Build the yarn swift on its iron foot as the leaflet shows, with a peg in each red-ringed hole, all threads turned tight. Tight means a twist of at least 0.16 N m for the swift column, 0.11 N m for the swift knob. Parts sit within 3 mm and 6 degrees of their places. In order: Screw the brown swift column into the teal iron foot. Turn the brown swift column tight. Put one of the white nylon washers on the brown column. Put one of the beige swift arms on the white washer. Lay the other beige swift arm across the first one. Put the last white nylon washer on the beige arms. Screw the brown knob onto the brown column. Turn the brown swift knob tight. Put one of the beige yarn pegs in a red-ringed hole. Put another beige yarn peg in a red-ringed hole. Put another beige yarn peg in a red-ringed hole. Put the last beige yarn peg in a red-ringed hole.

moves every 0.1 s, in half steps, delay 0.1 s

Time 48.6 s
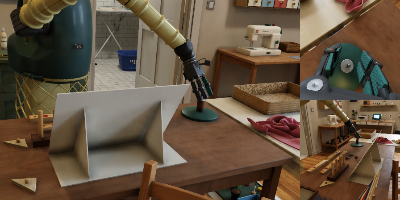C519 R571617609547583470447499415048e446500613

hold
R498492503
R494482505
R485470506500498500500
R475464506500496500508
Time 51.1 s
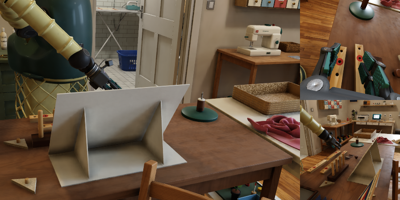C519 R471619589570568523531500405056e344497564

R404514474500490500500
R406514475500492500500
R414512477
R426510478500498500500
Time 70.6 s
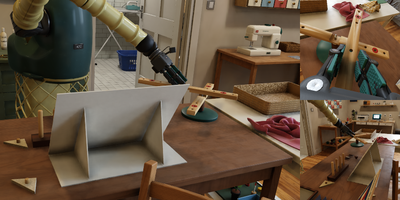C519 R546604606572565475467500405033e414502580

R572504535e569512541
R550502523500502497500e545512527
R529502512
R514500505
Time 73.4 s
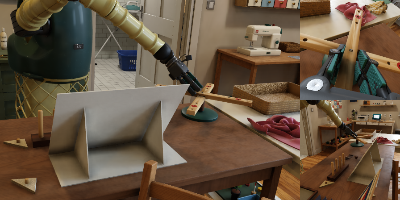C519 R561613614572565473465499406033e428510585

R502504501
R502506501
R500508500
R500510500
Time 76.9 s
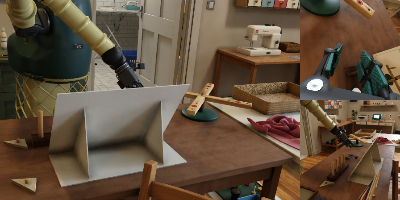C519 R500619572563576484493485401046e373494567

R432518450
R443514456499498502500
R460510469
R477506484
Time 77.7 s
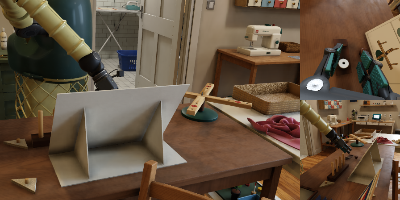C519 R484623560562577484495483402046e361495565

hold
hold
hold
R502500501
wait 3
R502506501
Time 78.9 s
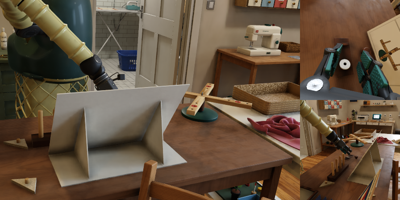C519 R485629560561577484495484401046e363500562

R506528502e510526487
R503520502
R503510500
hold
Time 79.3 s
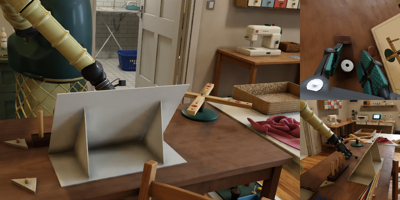C519 R486633560561577484495484401046e365504560

hold
R499498502500500500460
R499498502500500500460
R500500500500500500460
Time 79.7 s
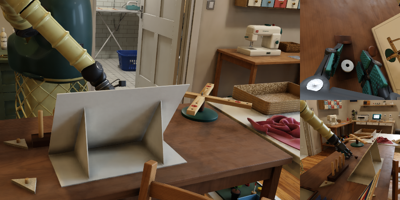C519 R486633560561577484495484401030e364504560

R502500501500500500470
hold
hold
R500500500
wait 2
R500492500
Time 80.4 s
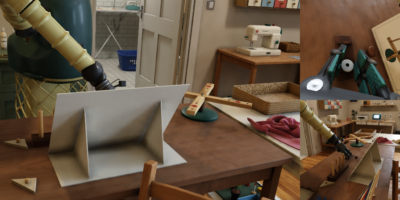C519 R486633560561577485495484401029e364505560

R502482501
R508470509498500499500
R521458519500502497500
R540454531502504494500
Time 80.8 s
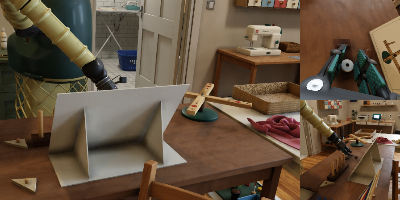C519 R488627562562577484495484401029e365500563

R555454543503504492500
R570460554503506490500
R578464560504506488500
R582470561504506485500
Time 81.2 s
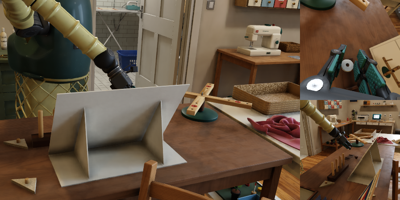C519 R500619571566573483490486401029e370500563

R584472562504506485500
R582476564504506485500
R582478564504506485500
R584480565502506484500e566538503
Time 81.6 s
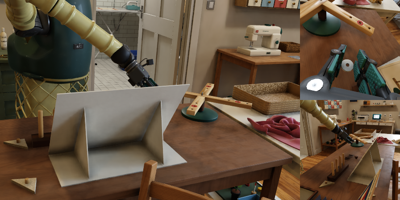C519 R519613585572567482484491402029e381507562

R584484565501506486500e572538508
R586484566503506487500e574538512
R584482565504506485500e573532516
R582480564502506484500e577532521
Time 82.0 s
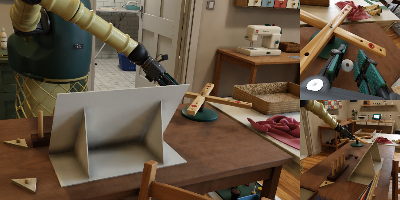C519 R540609601578559479477495403029e401516566

R581478562501508486500e574530525
R574482557501508488500
R563484549500506490500
R543488533500502493500
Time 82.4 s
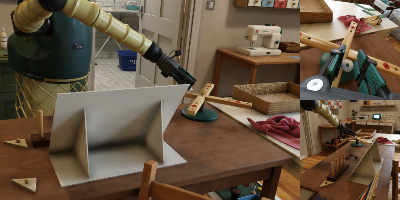C519 R554605612581553476472498404029e413520571

R525490520499502494500
R510496510
R503500502501500498500
hold
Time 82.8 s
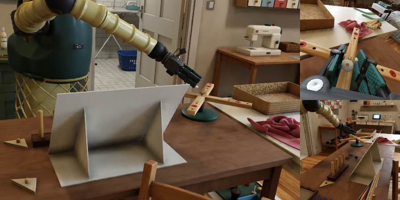C519 R559604616583550475471500404029e420522574

hold
R504500498
R509500495
R517502491
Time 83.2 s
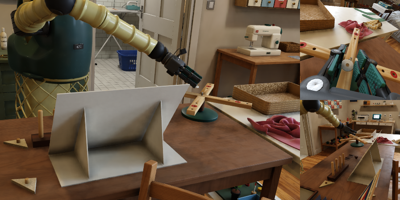C519 R560604616583550475471500404029e420523574

R524504486
R528506484
R527506485
R520510487
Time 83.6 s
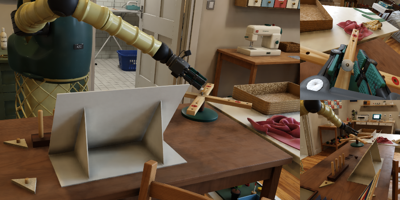C519 R566605612583550475471500404029e423524575

R512514491
R505516496
R500518500
R499518502
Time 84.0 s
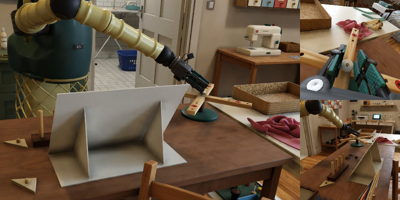C519 R568609611583550475471500404029e424527575

R500514500
R500510500
R502506501
hold
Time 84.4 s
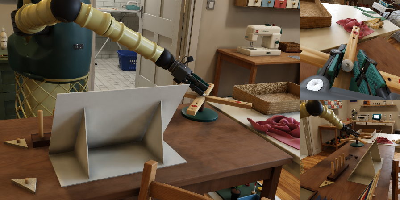C519 R568611611583550475471500404029e425529575

R499500502
hold
hold
R500500500499500502518
hold
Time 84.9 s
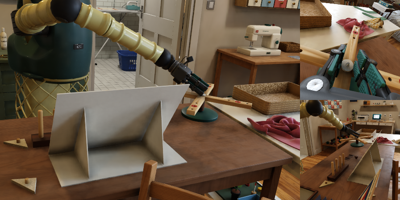C519 R568611611583550475471500404029e425529575

hold
hold
hold
hold
R496492502
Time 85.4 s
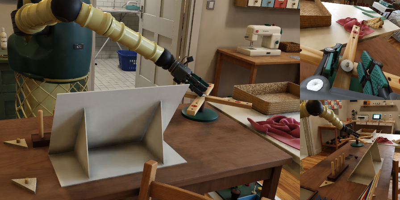C519 R568611611582551475471499404047e425529575

R490486503
R478478499502502501500
R467474490504504505520
R456480476504510511500
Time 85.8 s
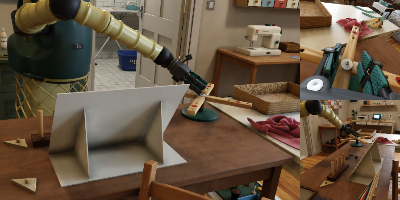C519 R565609611582551474470499404048e423526574

R445494460507514518500
R440508444509518525500
R436518433511520529500
R434522429514520528500
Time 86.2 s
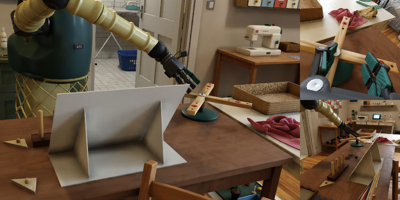C519 R552608601570564469460500409067e414514573

R432522427515522529500
R432522427515522529500
R433524430516522528500
R433524430518522526500
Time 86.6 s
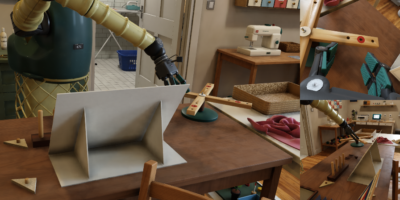C519 R537613585550580468446500416067e406510570

R434522429519522527500
R432520427520522526500
R433522430522522524500
R433522430520522523500
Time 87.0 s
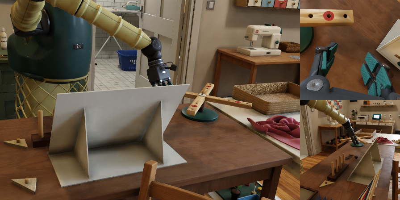C519 R524617571531591473434500425067e399512567

R433522430521522521500
R433522430524520521500
R434522432524520521500
R442520438521520519500
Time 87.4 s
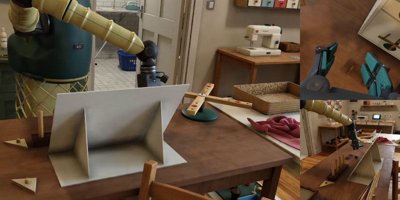C519 R509622556512598485423500436067e391518561

R451516449519516515500
R465510463513512510500
R479506479508508506500
R490504493
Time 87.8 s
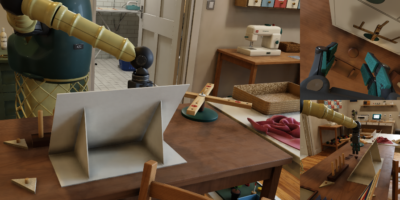C519 R497625544500600499416500446067e386525557

R498500499
R500498500
hold
R500500500500500500482
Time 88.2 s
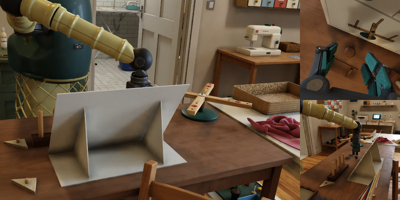C519 R497626543499600500415499447068e385525557

R500506500
R502516501
R502528501
R500536500
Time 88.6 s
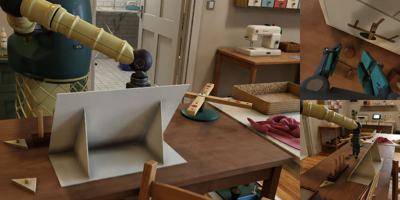C519 R497627543499600500415499447049e386526557

R499538502
R500532503
R502520501
R502510501
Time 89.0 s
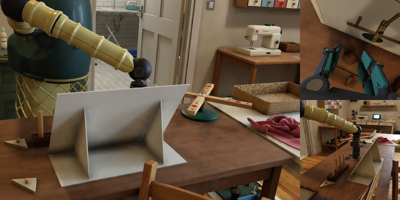C519 R497635543499600501415499447049e387530556

R499504502
R499502502499500502500
R500500500
hold
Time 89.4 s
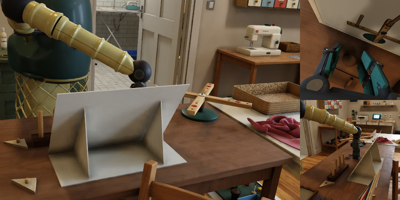C519 R497637543498600500415499447049e388530556

R500498500500500500460
R500500500500500500460
R502500501500500500460
R500500503500500500466
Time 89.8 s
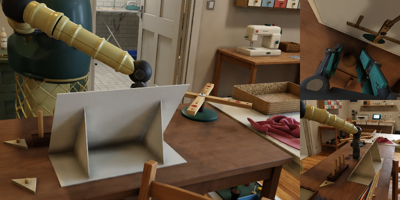C519 R497637543498600500415499447033e388530556

hold
hold
hold
R500492500
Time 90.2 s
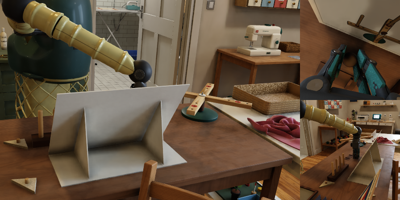C519 R497637543498600500415499447028e388530556

R502482501
R505470504
R508460509500498500500
R520454523500492500500
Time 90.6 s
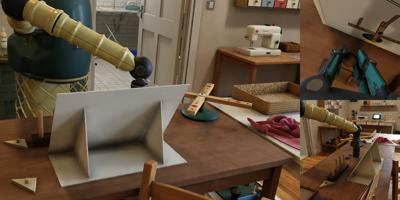C519 R497632544499600500415499447028e388529556

R535456537500488500500
R551466552500486500500
R560474559500484500500
R566476566500480500500
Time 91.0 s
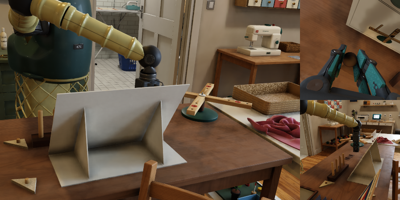C519 R508623554499600500422499438028e396524561

R567476570500480500500
R567476570500480500500
R567476570500480500500
R567478567501480498500
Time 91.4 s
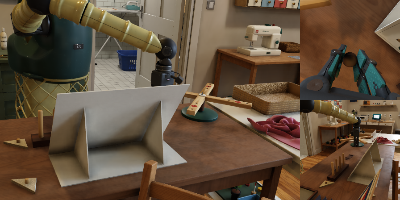C519 R523618570498600500432499426028e409522567

R567478567501480498500
R567478570498480499500
R567478570498480499500
R567476570500480500500
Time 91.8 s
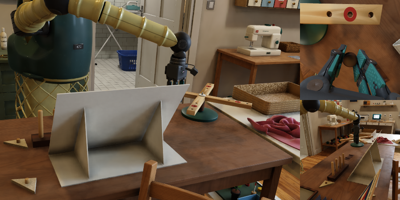C519 R538613585499600500445499417028e423522576

R566478568500480500500
R567476570501480498500
R567476567501480498500
R559480561498482499500
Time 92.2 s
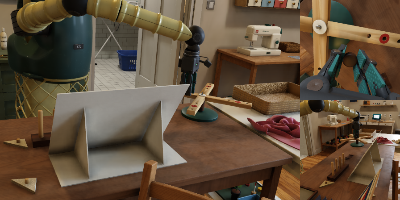C519 R553608600499600500458500409028e437524586

R549484551498486499500
R535488537500490500500
R521492521500492500500
R510496510
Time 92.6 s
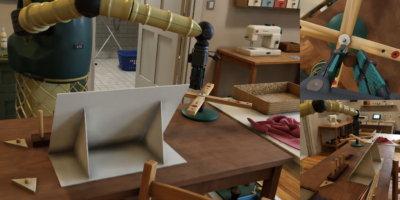C519 R561605609498600500467499406028e444525594

hold
hold
hold
R504500501
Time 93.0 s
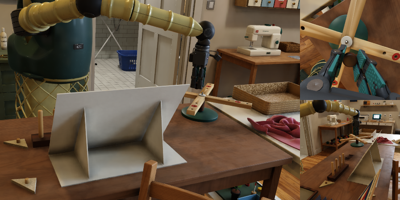C519 R561605609499600500467499406028e445525594

R510502503
R518504506
R527504508
R525506510
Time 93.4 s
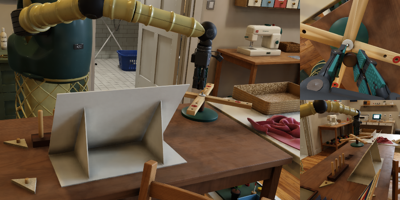C519 R565605610499600500467500406028e448527597

R521508506
R513512503500500497500
R506514502
R502510501
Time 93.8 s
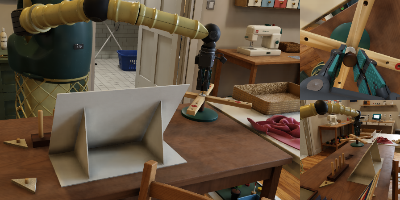C519 R568608611499600500467500406028e451530600

R500508500
R500506500
R500504500
hold
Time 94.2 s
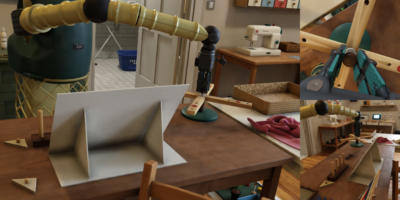C519 R568610611500600500467500406028e451531599

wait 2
R500500500
R500502500
R500506500
R500506500
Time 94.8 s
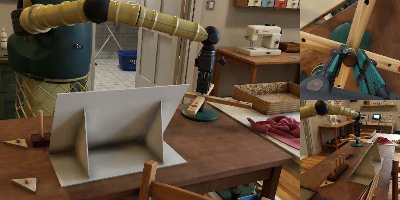C519 R568610611500600500467500406028e451531599

R499504502
R499504502500504500500
R500504500502520501500
R500504500502542501500
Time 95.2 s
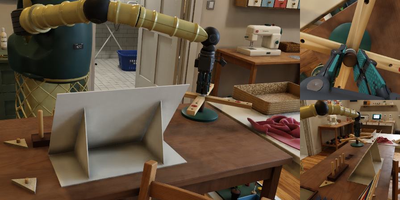C519 R568611611499600500461500408028e451531600

R499504502500566500500
R499504502500584500500
R500504500500594500500
R500504500500594500500
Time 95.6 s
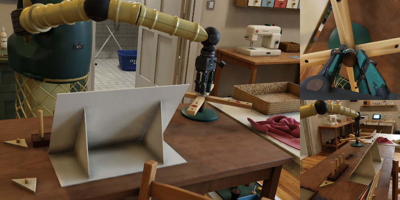C519 R568611611499600500416499446028e451528601

R499504502500594500500
R500504500500594500500
R500504500500596500500
R500504500500596500500
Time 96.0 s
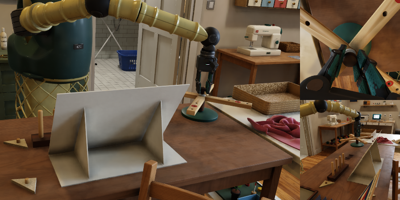C519 R568611611499600500400499506028e452525603

R500504500500594500500
R500504500500594500500
R500504500500594500500e506476522
R500504500500592500500
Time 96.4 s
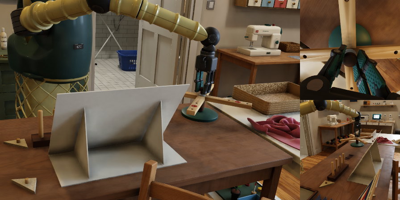C519 R568611611500600500436500576028e453520608

R500504500500574500500
R500504500500554500500
R500504500500528500500
R500504500500510500500
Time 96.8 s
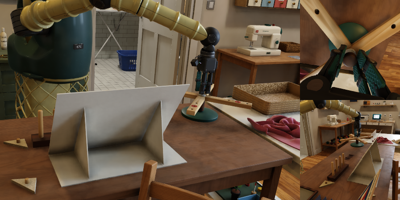C519 R568611611500600500472500596028e454517610

hold
hold
R500504500500500500517
hold
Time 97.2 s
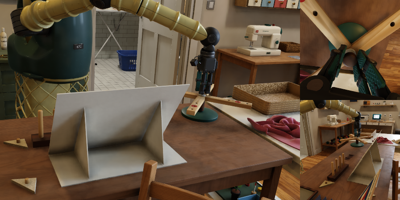C519 R568611611500600500473500596029e454517610

hold
hold
R499498502500496500500
R499498502500478500500
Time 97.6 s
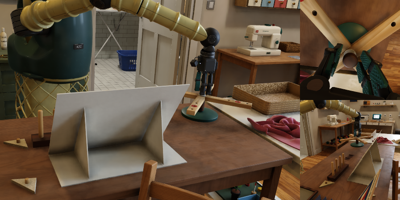C519 R568611611500600500472500596045e454517610

R500500500500454500500
R502500501500428500500
R500500500499406502500
R500500500500400500500
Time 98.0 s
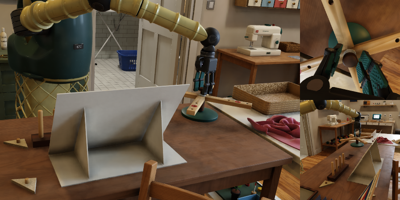C519 R568611611499600500428499569045e453521607

R500500500500398500500
R500500500500398500500
R500500500500396500500
R500500500500398500500
